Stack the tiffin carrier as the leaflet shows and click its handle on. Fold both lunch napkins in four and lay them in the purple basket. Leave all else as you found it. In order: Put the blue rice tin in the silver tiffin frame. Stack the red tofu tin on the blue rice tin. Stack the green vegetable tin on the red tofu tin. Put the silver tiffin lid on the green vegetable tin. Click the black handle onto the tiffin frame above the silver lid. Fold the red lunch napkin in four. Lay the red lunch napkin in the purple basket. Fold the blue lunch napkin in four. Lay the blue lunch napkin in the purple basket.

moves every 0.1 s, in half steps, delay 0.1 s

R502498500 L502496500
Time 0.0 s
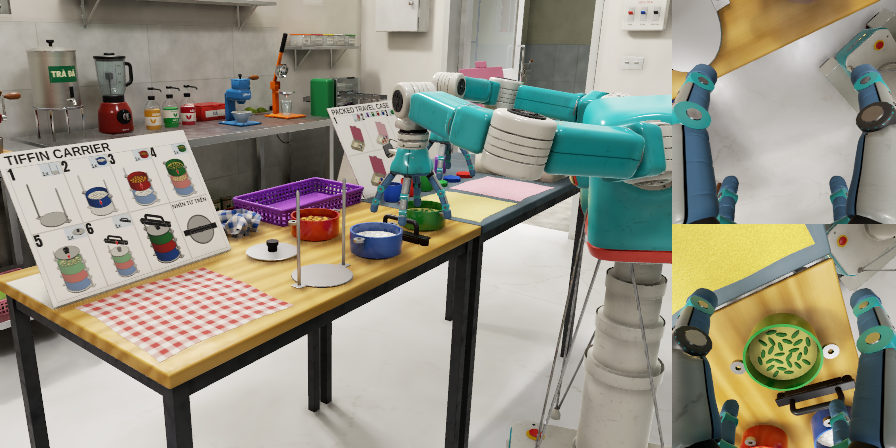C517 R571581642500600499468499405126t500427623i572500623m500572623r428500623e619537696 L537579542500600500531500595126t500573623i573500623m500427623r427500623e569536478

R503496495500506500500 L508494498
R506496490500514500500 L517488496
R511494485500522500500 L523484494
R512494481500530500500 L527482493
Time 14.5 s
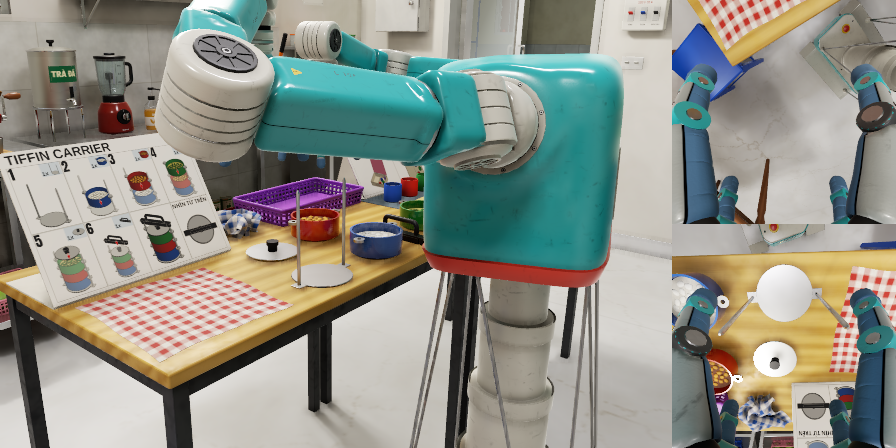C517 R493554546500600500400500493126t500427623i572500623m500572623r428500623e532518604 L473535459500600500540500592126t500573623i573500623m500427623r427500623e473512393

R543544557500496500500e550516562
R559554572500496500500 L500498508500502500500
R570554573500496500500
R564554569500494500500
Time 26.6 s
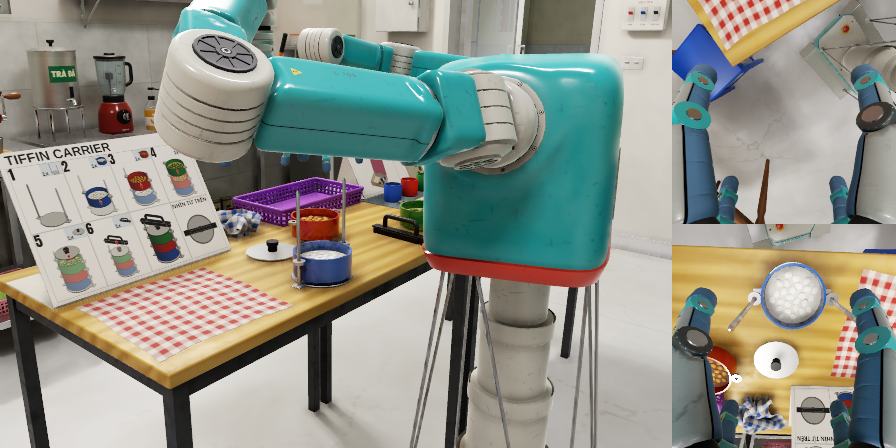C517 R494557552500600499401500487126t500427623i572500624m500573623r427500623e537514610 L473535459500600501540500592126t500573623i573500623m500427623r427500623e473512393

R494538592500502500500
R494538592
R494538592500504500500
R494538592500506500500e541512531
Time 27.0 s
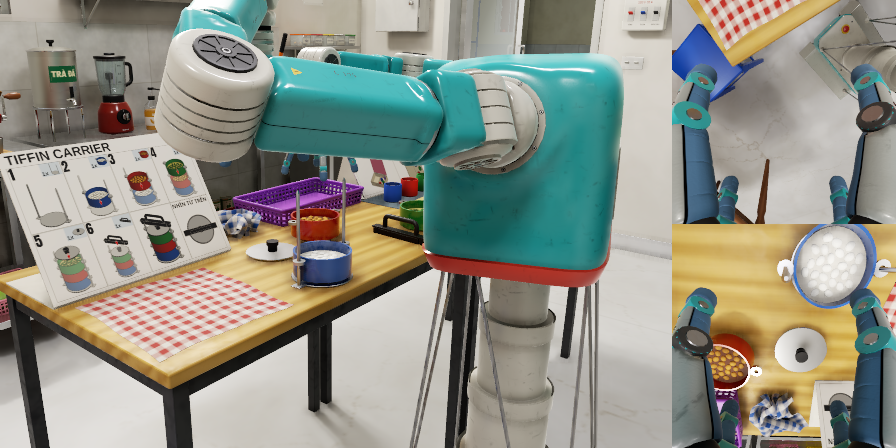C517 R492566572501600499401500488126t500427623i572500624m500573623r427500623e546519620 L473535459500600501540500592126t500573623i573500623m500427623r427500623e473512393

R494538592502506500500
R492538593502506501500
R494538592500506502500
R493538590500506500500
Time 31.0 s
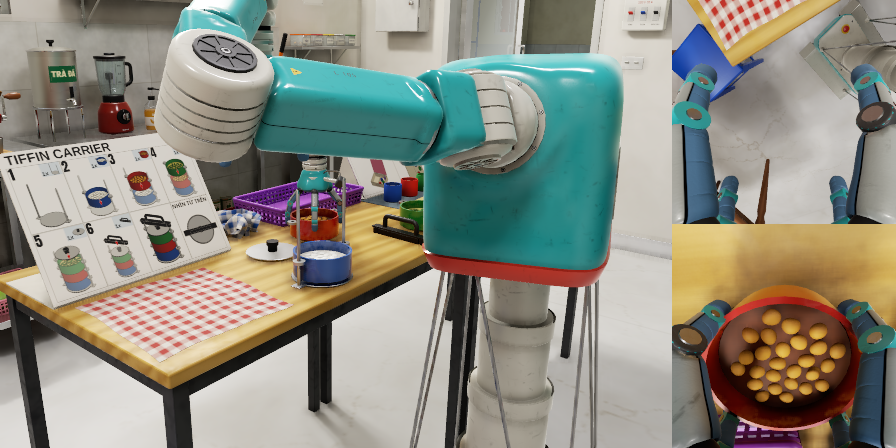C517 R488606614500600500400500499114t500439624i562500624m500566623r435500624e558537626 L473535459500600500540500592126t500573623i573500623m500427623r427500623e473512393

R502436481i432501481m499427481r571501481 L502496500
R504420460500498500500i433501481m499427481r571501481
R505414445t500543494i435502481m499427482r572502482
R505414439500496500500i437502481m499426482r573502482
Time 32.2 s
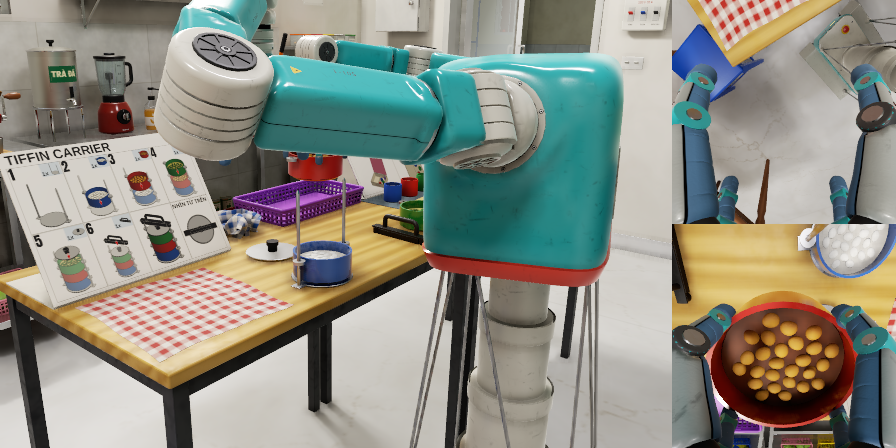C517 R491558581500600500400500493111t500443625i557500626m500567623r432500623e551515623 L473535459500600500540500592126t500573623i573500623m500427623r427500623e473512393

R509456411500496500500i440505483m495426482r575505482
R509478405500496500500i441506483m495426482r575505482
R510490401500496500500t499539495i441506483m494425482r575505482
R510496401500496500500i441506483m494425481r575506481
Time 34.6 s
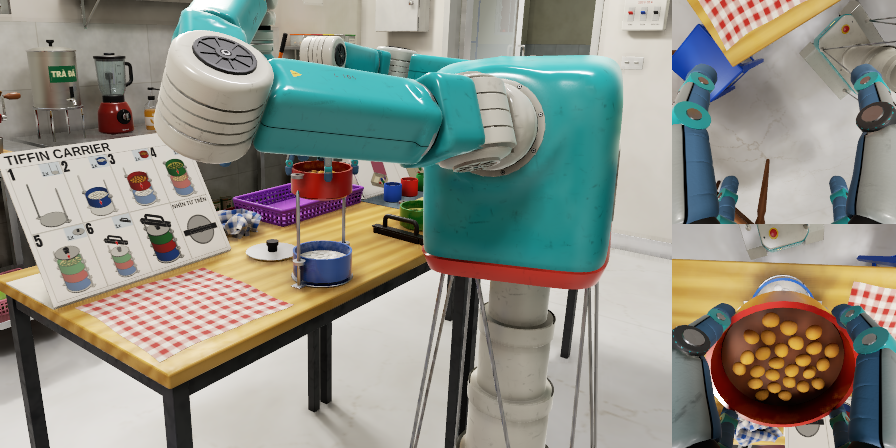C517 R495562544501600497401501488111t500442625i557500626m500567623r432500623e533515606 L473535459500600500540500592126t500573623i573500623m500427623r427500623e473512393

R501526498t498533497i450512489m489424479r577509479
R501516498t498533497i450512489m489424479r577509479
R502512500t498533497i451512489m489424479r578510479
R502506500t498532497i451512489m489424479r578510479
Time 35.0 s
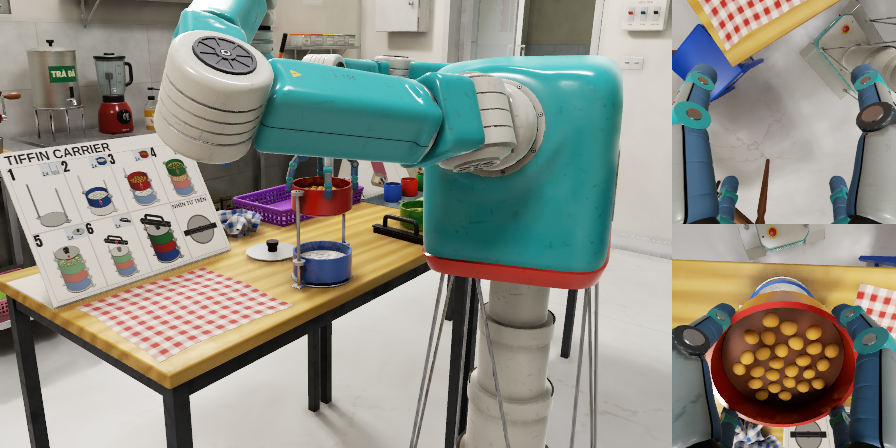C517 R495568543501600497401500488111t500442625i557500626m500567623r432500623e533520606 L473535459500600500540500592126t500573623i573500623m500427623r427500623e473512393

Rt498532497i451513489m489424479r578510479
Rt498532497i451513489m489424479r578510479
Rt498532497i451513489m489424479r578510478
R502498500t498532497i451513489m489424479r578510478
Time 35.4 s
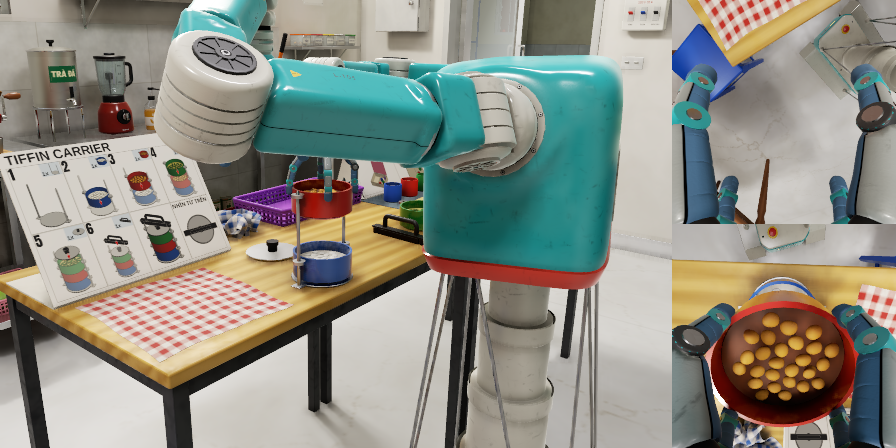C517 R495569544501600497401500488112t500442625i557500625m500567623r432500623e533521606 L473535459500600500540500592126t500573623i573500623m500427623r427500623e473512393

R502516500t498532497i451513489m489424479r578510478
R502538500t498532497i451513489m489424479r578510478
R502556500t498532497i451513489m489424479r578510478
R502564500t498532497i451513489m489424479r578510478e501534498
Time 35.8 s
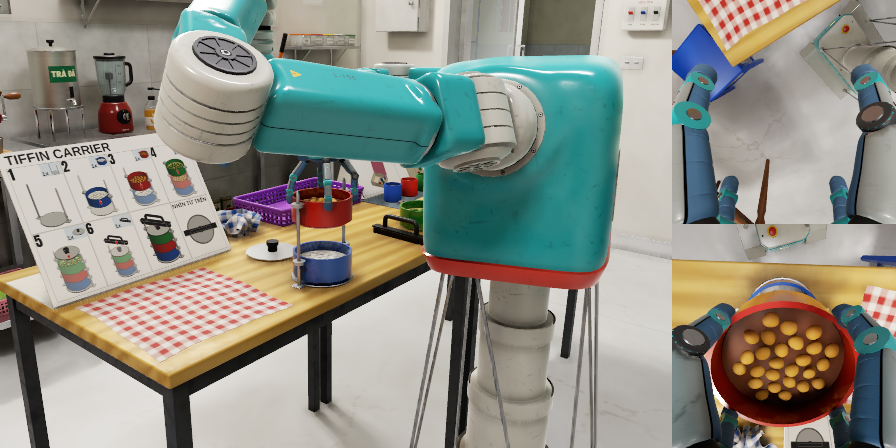C517 R495576544501600497401500488112t500442625i557500625m500567623r432500623e533523606 L473535459500600500540500592126t500573623i573500623m500427623r427500623e473512393

R502558500t498532497i451513489m489424479r578510478e501528498
R501548498t498532497i451513489m489424479r578510478
R501536498t498532497i451513489m489424479r578510478
R502522500t498532497i451513489m489424479r578510478
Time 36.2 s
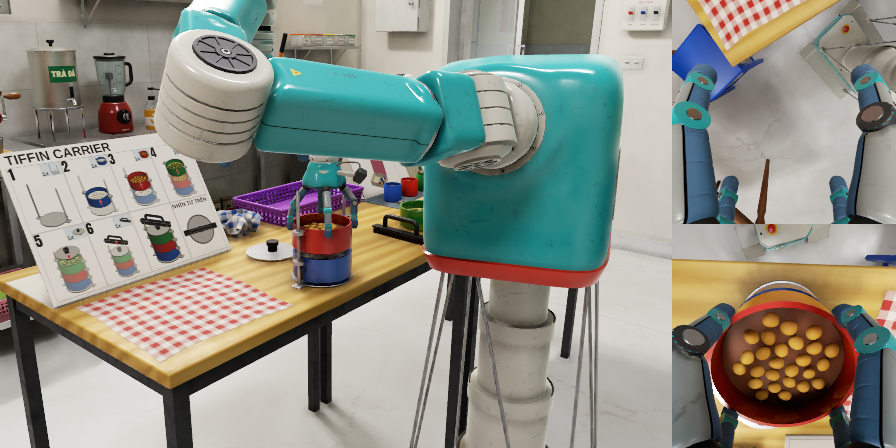C517 R495589543501600497401501488112t500442625i557500625m500567623r432500623e534530606 L473535459500600500540500592126t500573623i573500623m500427623r427500623e473512393

R502510500t498532497i451513489m489424479r578510478
Rt498532497i451513489m489424479r578510478
Rt498532497i451513489m489424479r578510478
Rt498532497i451513489m489424479r578510478
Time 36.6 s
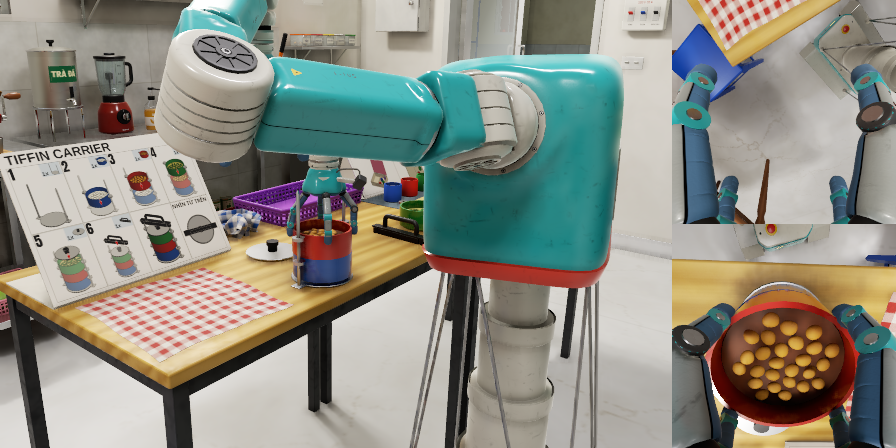C517 R495591543501600496401501488112t500442625i557500625m500567623r432500623e534532606 L473535459500600500540500592126t500573623i573500623m500427623r427500623e473512393

R502500500500500500500t499524500i459508495m494433489r568506489
Rt499508501i487503501m497478504r523503504
Rt500499500i501500500m500501500r499500500
Rt500498500i502500500m500502500r498500500
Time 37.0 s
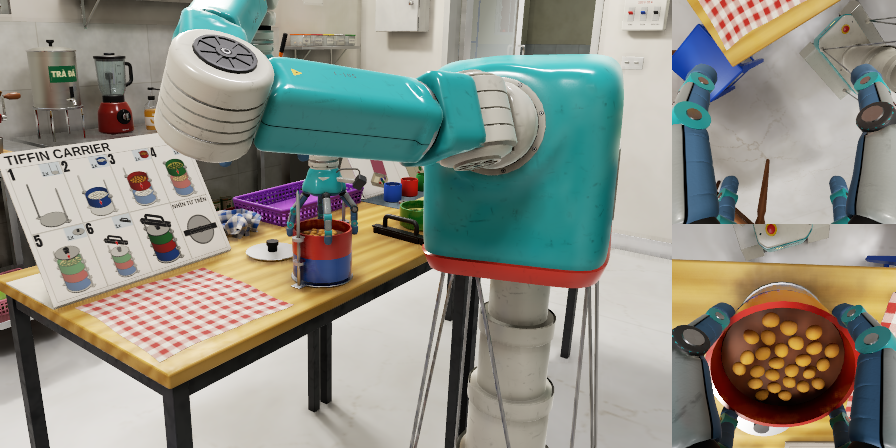C517 R495591543501600496401501488114t500441625i558500625m500568623r431500623e534532606 L473535459500600500540500592126t500573623i573500623m500427623r427500623e473512393

Rt500497500i503500500m500502500r498500500
R502498500t500496500i504500501m500502501r498500501
Rt500489499i510500500r499500501
Ri510500499
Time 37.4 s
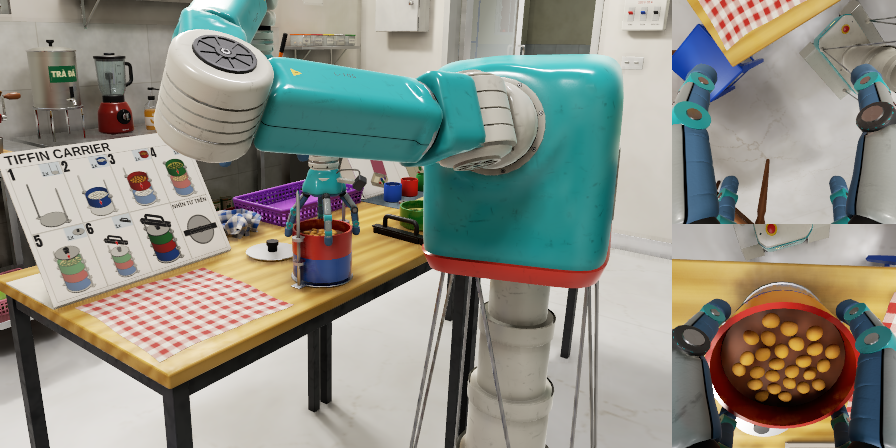C517 R495591543501600496401501488122t500437625i563500625m500573623r426500622e534533606 L473535459500600500540500592126t500573623i573500623m500427623r427500623e473512393

Ri507500498
Rt500497499i503500498
Ri502500499
hold
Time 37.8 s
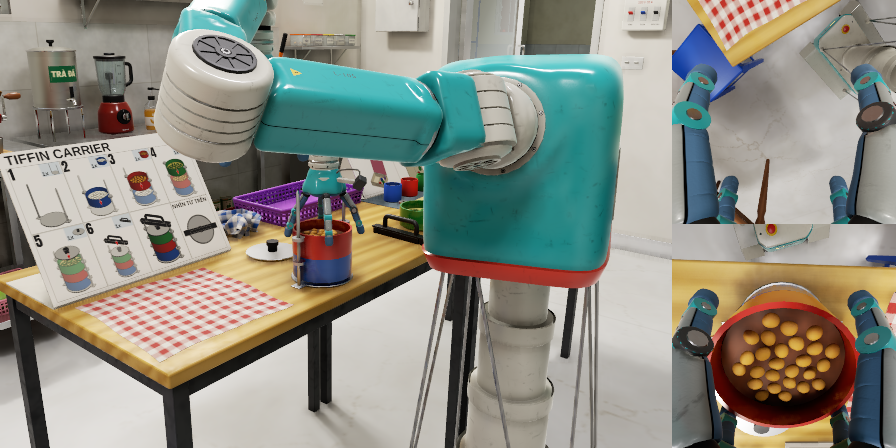C517 R495591543501600496401501488126t500428624i571500624m500573623r426500623e534532606 L473535459500600500540500592126t500573623i573500623m500427623r427500623e473512393

R502494500
R502480500
R502464500
R502446500r501500500
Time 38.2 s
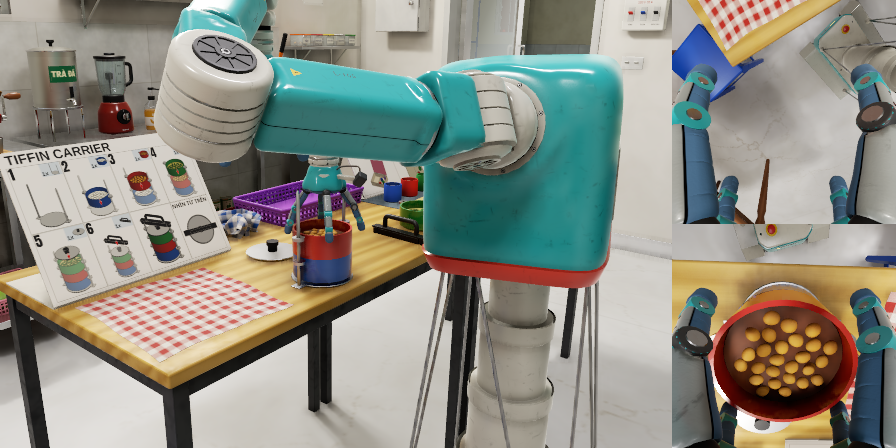C517 R495588543501600496401501488126t500427623i572500623m500573623r426500623e534532606 L473535459500600500540500592126t500573623i573500623m500427623r427500623e473512393

R502428500
R500412500
R500404500
R502402500
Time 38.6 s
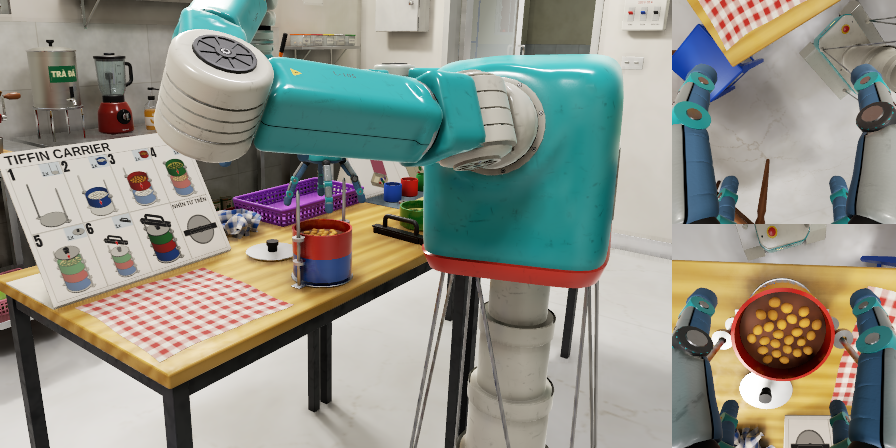C517 R495572543501600496401501488126t500427623i572500623m500573623r428500623e534524607 L473535459500600500540500592126t500573623i573500623m500427623r427500623e473512393

R502406500
R502422500
R502444500e501464496
R502470500
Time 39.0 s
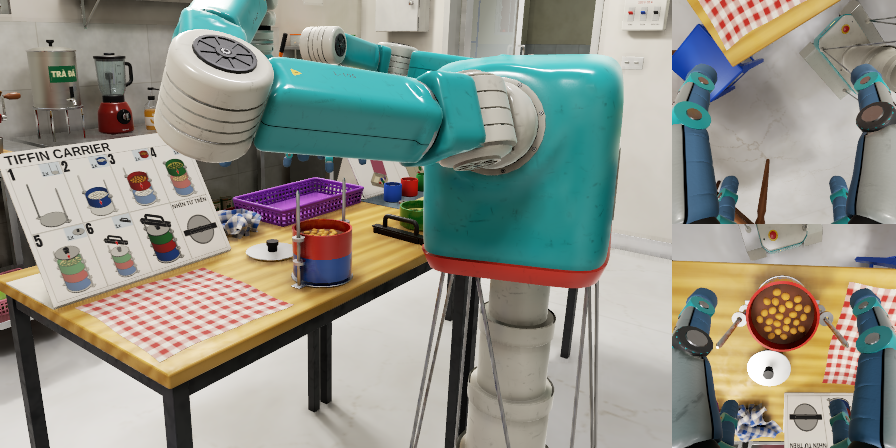C517 R495554544501600496401501488126t500427623i572500623m500573623r427500623e533513606 L473535459500600500540500592126t500573623i573500623m500427623r427500623e473512393

R502488500
hold
R500498500
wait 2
R515506521500490500500
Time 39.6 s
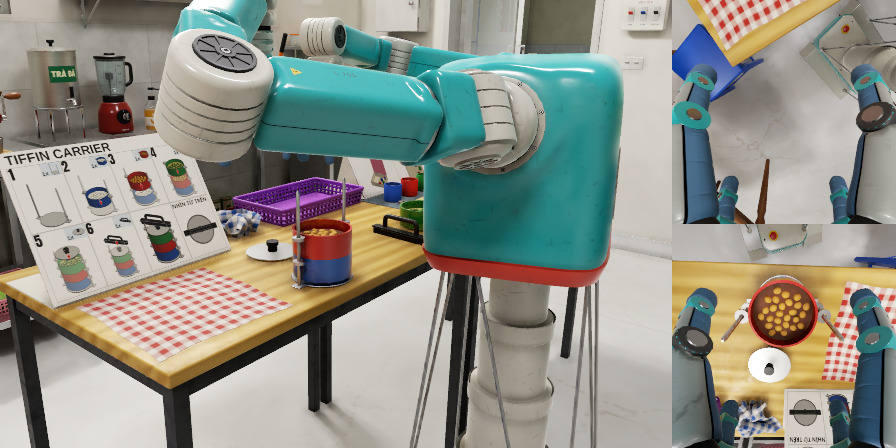C517 R495552544501600496401501488126t500427623i572500623m500573623r427500623e534510605 L473535459500600500540500592126t500573623i573500623m500427623r427500623e473512393

R532516546500480500500
R548524569500472500500
R557526579500468500500
R562520584500466500500
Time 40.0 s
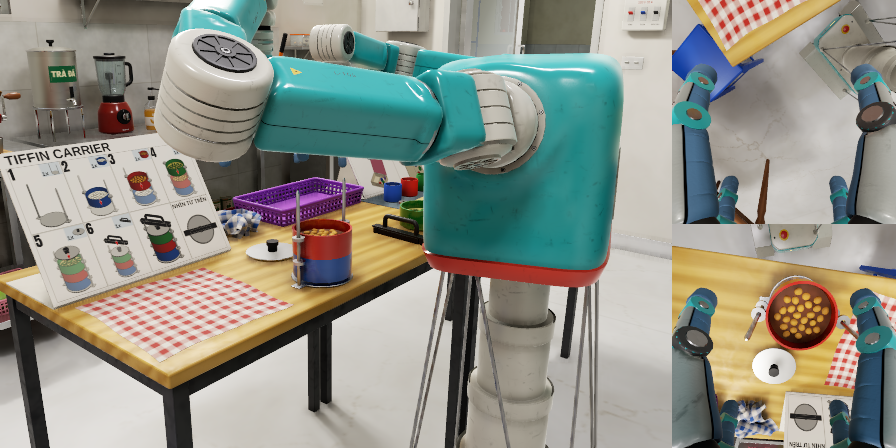C517 R501556553501600497403501475126t500427623i572500623m500573623r427500623e540513614 L473535459500600500540500592126t500573623i573500623m500427623r427500623e473512393

R563514587500464500500
R563508587500464500500
R563504587500464500500
R561506588500464500500
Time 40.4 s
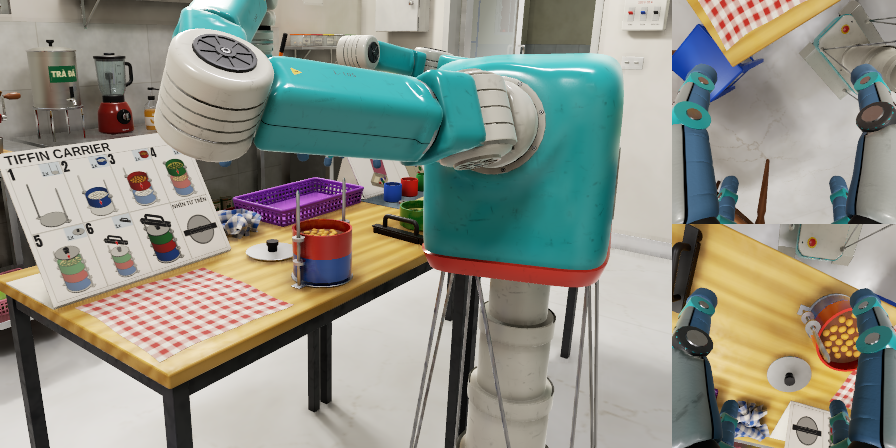C517 R514560572501600497413500450126t500427623i572500623m500573623r427500623e559516628 L473535459500600501540500592126t500573623i573500623m500427623r427500623e473512393

R561514588500464500500
R560522586502464500500
R560528584502464501500
R559534582500464502500e608478504
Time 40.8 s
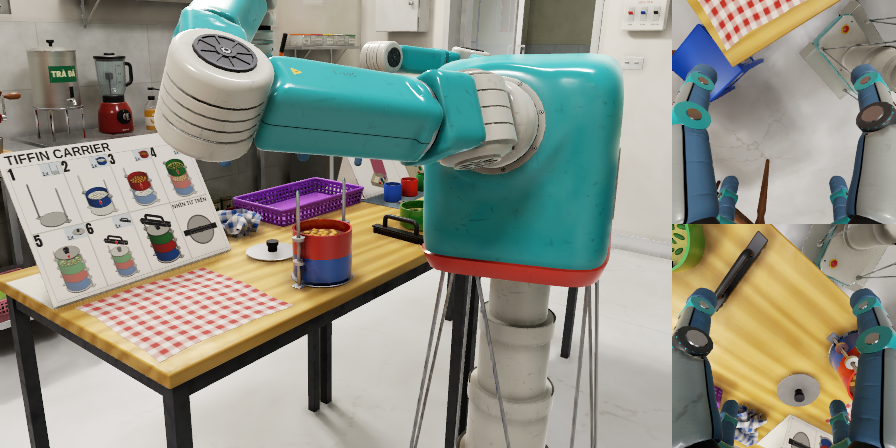C517 R527563591501600498430499429126t500427623i572500623m500573623r427500623e584516636 L473535459500600500540500592126t500573623i573500623m500427623r427500623e473512393

R559538580500464500500
R557538581500464500500
R558538583502464500500
R558538583502464501500
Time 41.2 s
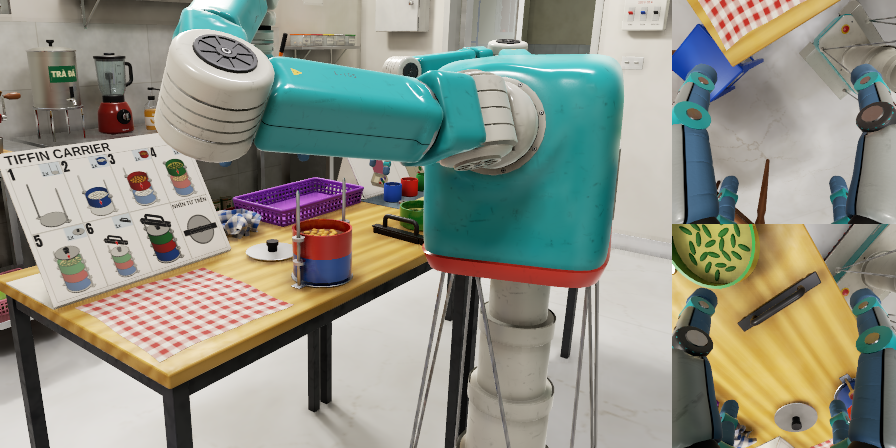C517 R539572609501600498451499413126t500427623i572500623m500573623r427500623e606511636 L473535459500600500540500592126t500573623i573500623m500427623r427500623e473512393

R557538581500464502500
R557536581500464502500
R554536577502466500500
R541540556502476500500
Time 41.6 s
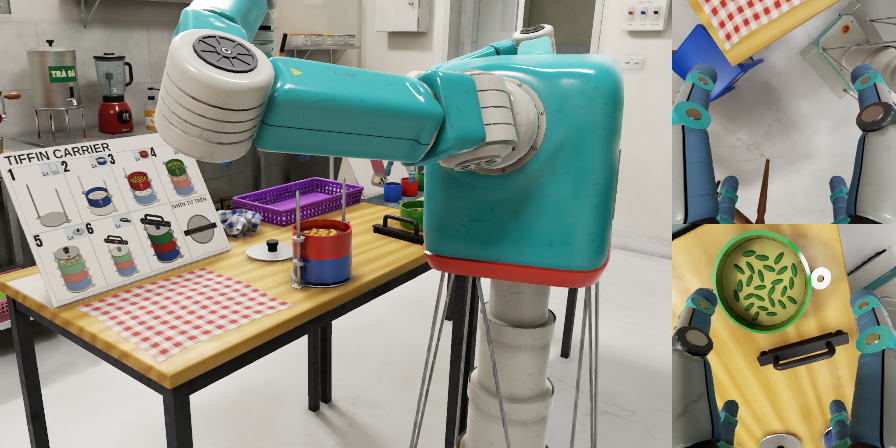C517 R552580628500600499476499403126t500427623i572500623m500573623r427500623e620503632 L473535459500600500540500592126t500573623i573500623m500427623r427500623e473512393

R522540532500486500500
R509524512
hold
hold
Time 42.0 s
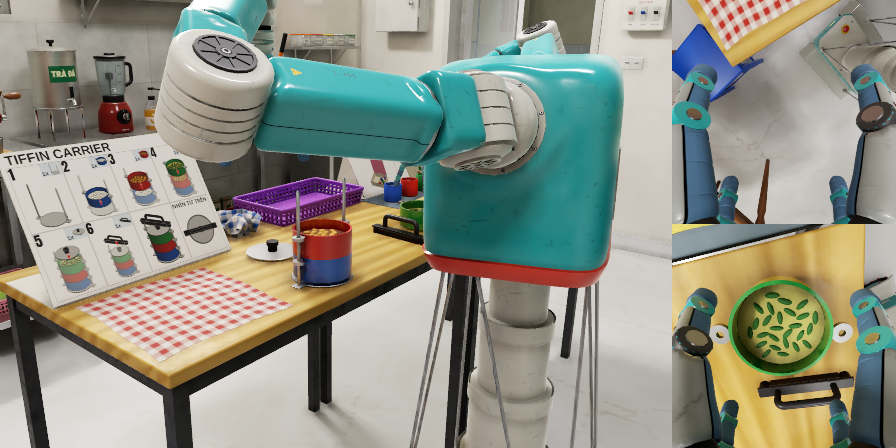C517 R557588636500600500488500401126t500427623i572500623m500573623r427500623e622503631 L473535459500600500540500592126t500573623i573500623m500427623r427500623e473512393

hold
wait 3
R500498500
hold
hold
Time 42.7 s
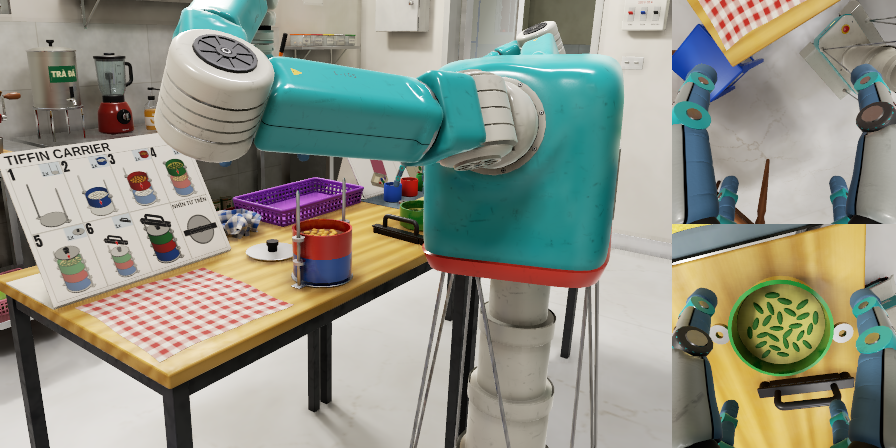C517 R557588636500600500488500401126t500427623i572500623m500573623r427500623e622503631 L473535459500600500540500592126t500573623i573500623m500427623r427500623e473512393

hold
R498522500
R499548502500498500500
R499558504
R500556502
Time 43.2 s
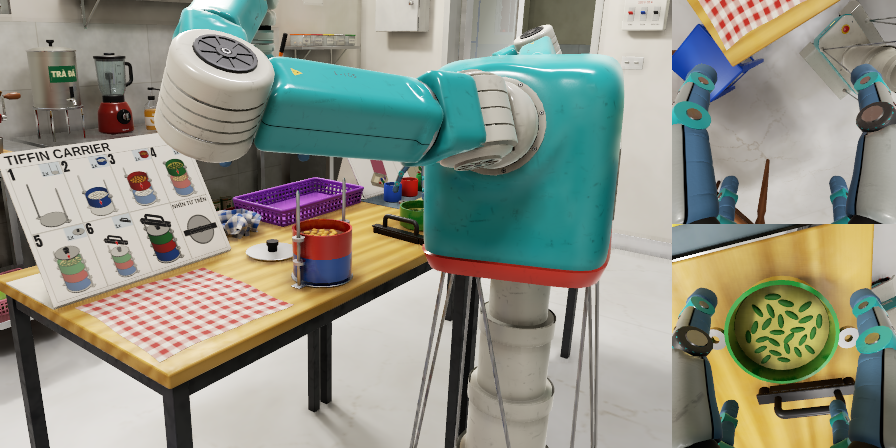C517 R557594636500600500488500401126t500427623i572500623m500573623r427500623e621506632 L473535459500600501540500592126t500573623i573500623m500427623r427500623e473512393

R500550500
R502540500
R502522500
hold
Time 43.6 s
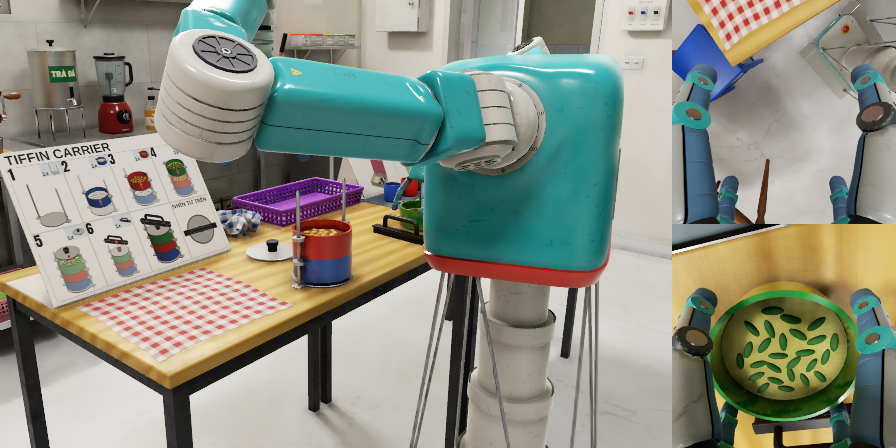C517 R557605637500600500489500401126t500427623i572500623m500573623r427500623e618513634 L473535459500600500540500592126t500573623i573500623m500427623r427500623e473512393

hold
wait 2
Rt500504500i496500500m500496500r505500500
Rt500512500i488500500m500488500r513500500
Rr512500500
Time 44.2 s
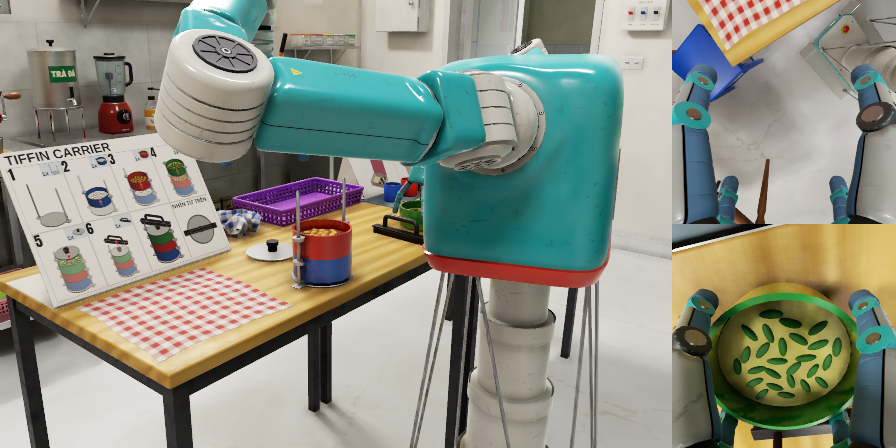C517 R557606637500600500489500401126t500430624i570500624m500570624r431500623e618513634 L473535459500600500540500592126t500573623i573500623m500427623r427500623e473512393

Rt500510499i490500499m500496500
Rt500506502i488500503m500488503r514500503
Rt500524503i460500501m500458501r542500500
Rt500542499i436500489m500433488r565500487
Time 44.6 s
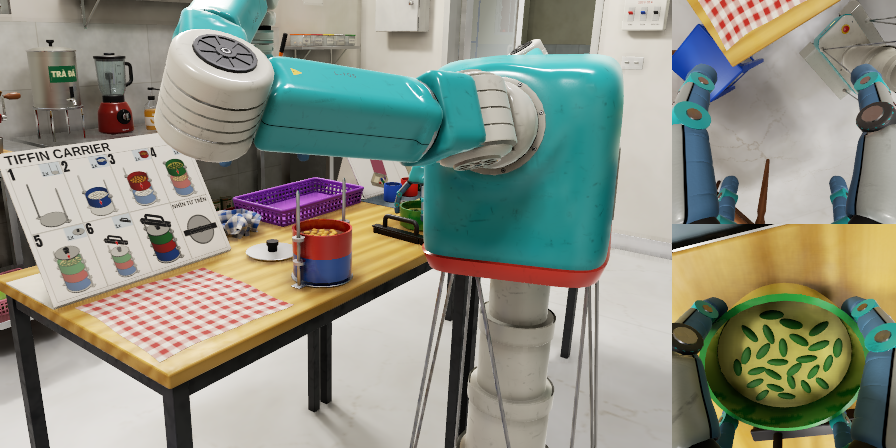C517 R557606637500600500489500401117t500436623i565500623m500566623r435500623e618514634 L473535459500600500540500592126t500573623i573500623m500427623r427500623e473512393

Rt500548495i429500481m500428481r570500480
Rr570500480
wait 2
Rm500429482
R500494498
R497472495500502500500
R490446486500508500500
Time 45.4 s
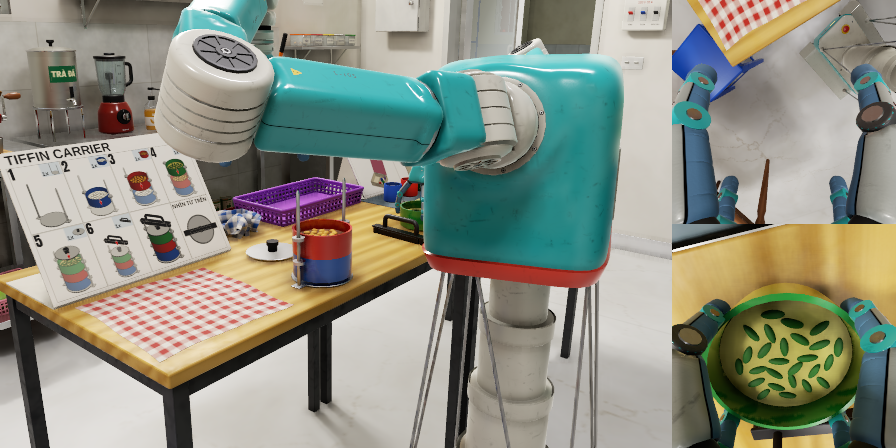C517 R557606637500600500489500401114t500438624i564500624m500565623r437500623e618513634 L473535459500600500540500592126t500573623i573500623m500427623r427500623e473512393

R474430463500518500500
R458424440500526502500
R452424430500532500500
R452426430500534500500i430501481r569501480
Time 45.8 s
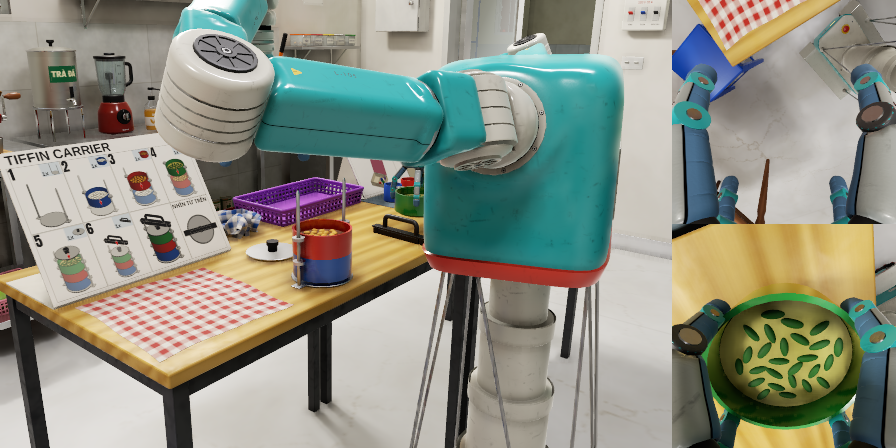C517 R551593629500600500477500403114t500438624i564500624m500565623r437500623e618510634 L473535459500600500540500592126t500573623i573500623m500427623r427500623e473512393

R452426430500532500500i430502481r569501480e457504511
R452426430500532500500i430502481r569502480
R452426430500534500500i430502481r569502480
R452428430498534500500i430502481r569502480
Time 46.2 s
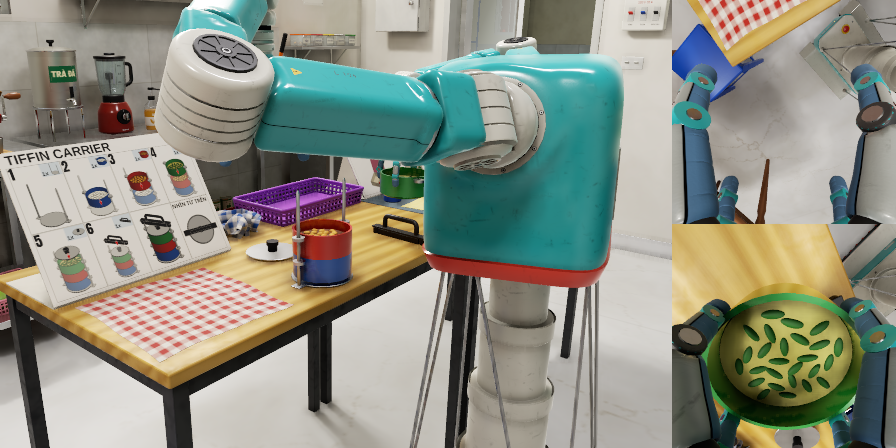C517 R541577614500600500454500411114t500438624i564500624m500565623r437500623e608511636 L473535459500600500540500592126t500573623i573500623m500427623r427500623e473512393

R452428430499534502500i430502481r569502480
R451426428500534502500i430502481r569502480
R451430426500534500500i429502481r569502480
R448436424500534500500i429502481r569502480
